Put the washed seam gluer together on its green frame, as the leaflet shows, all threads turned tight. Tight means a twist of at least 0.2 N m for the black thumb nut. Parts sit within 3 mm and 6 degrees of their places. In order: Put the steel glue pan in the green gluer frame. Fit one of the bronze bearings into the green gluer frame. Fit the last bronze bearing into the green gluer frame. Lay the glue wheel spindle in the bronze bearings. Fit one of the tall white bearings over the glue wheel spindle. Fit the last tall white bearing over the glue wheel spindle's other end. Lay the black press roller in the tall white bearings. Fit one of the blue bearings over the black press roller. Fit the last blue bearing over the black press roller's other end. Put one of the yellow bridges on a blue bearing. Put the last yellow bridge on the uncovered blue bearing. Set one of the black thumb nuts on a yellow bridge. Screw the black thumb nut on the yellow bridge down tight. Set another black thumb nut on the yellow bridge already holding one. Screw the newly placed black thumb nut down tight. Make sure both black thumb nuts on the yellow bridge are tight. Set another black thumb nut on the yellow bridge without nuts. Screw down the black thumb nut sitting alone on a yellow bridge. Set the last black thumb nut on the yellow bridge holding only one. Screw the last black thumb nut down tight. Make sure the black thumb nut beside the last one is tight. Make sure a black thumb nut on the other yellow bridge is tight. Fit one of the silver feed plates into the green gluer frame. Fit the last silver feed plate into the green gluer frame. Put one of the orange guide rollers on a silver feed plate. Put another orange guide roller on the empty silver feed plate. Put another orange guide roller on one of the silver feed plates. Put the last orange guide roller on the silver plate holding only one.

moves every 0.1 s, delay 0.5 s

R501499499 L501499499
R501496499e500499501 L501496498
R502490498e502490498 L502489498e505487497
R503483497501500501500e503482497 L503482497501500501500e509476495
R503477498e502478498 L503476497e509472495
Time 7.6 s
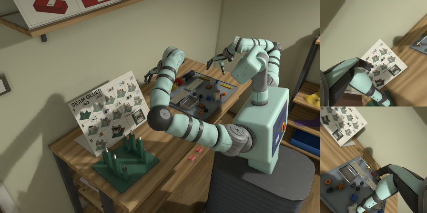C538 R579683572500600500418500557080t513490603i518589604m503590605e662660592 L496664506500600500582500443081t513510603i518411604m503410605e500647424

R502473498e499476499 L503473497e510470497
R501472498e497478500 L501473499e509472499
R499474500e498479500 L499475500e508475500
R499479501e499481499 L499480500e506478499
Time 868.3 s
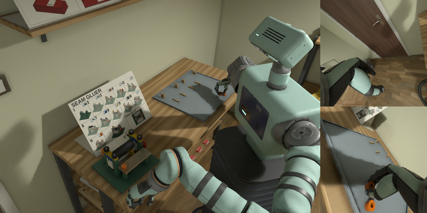C538 R597734594500600501404500527014t512525604i521551606m506552605e650684524 L485675357500600500597500523020t513484604i512438605m505464562e569646322

R456491470499490501500e489507513
R457491470499491500500e486509516
R457490471499491500500e484509519
R457490471500490501500
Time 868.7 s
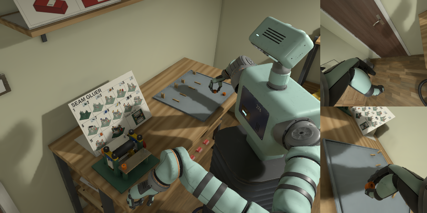C538 R581726583501600500401501516013t512525604i521550606m505552605e650685526 L485675357500600500597500523020t513484604i512438605m505464562e569646322

R457490471500491501500
R457490470499491501500e472508526
R457490470499490501500e466509527
R457490471500491500500e462508527
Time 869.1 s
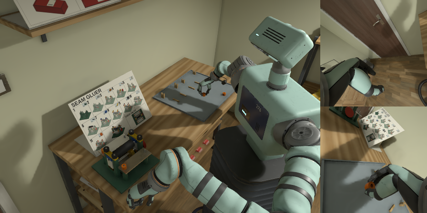C538 R562723569501600500400501502013t512525604i521550606m505552605e643688533 L485675357500600500597500523020t513484604i512438605m505464562e569646322

R457490471500491500500e457507526
R458489471500491501500e454506524
R458490470499491501500e451505521
R458490469499491501500e448503517
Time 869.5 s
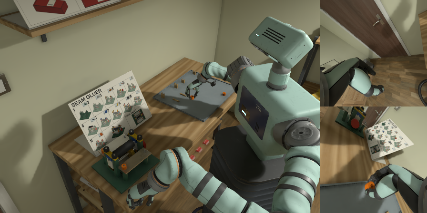C538 R542719556500600500401500487013t512525604i521550606m505552605e631691545 L485675357500600500597500523020t513484604i512438605m505464562e569646322

R459490469500490501500e446501512
R459491469500490501500e445501507
R459492468499491500500e445501502
R460492466499491500500e445500497
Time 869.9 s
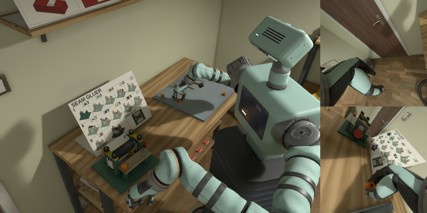C538 R522715543501600501404501474013t512525604i521550606m505552605e610694556 L485675357500600500597500523020t513484604i512438605m505464562e569646322

R461493465499491501500e447500492
R462494464499490501500e449501487
R462495464499490501500e450501482
R463495462499491501500e452501477
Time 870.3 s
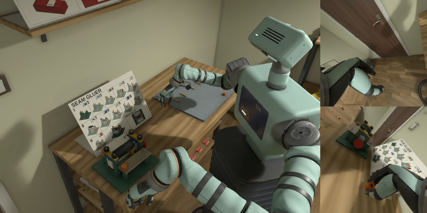C538 R503712529501600501408501460013t512525604i521550606m505552605e585694560 L485675357500600500597500523020t513484604i512438605m505464562e569646322

R464496460499491501500e455501472
R466498460500490501500e457500469
R467499459500490501500e460499466
R468500461499491501500e465498465
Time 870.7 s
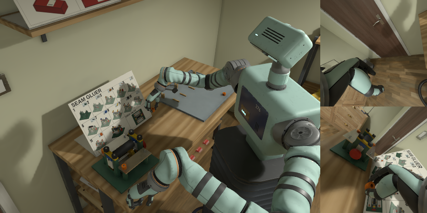C538 R488710515501600500414501449013t512525604i521550606m505552605e568693557 L485675357500600500597500523020t513484604i512438605m505464562e569646322

R471502464499492501500
R477506470499493501500
R483509477499495501500
R491510486499497501500
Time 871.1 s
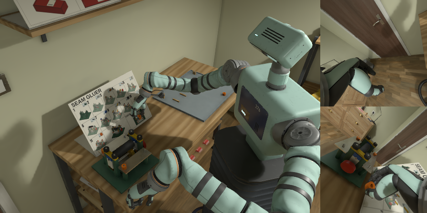C538 R471709499501600501422501437013t512525604i521550606m505552605e547693546 L485675357500600499597500523020t513484604i512438605m505464562e569646322

R497510493
R500506498
R501502500500500500500
hold
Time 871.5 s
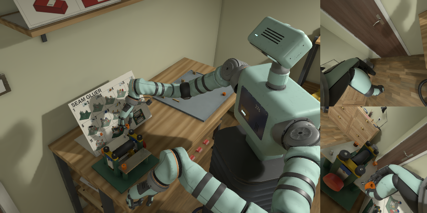C538 R457711482500600501431501427013t512525604i521550606m505552605e532691530 L485675357500600500597500523020t513484604i512438605m505464562e569646322

R501498500
hold
hold
hold
